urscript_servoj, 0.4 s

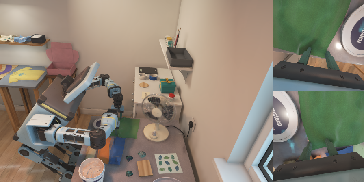R joints 128 13 -98 100 -89 79 -3, 465 20 14, 0 6 -100, 100 0 0, 45. L joints 123 51 -92 115 -91 84 -26, 480 216 14, 0 -6 -100, -100 0 0, 48. Torso joints 266. Base. Camera 631 -1145 1129, 0 86 -52, 100 3 6
servoj([2.2327, 0.2211, -1.7031, 1.7416, -1.5495, 1.3790, -0.0547]) # right
rq_move(150) # right
servoj([2.1528, 0.8884, -1.6137, 2.0046, -1.5943, 1.4613, -0.4572]) # left
rq_move(144) # left
set_torso([0.266])
set_base([0.000, 0.000, 0.0000])

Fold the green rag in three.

servoj([2.2390, 0.2229, -1.6954, 1.7284, -1.5393, 1.3873, -0.0706]) # right
rq_move(144) # right
servoj([2.1603, 0.8782, -1.6061, 1.9826, -1.5802, 1.4714, -0.4701]) # left
set_base([0.000, 0.000, -0.0001])
